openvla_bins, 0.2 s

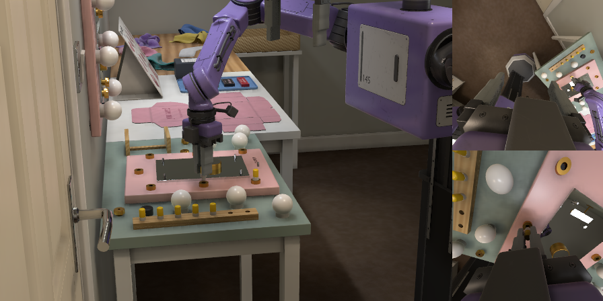R -56 45 1776, 2 95 31, -70 -21 68, 13. L 125 -206 1299, 2 95 31, -73 -20 65, 94. Base. Camera 662, -2 -95 -31

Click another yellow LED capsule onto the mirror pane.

128 130 129 128 128 128 1 128 128 128 128 128 128 255 128 128 128
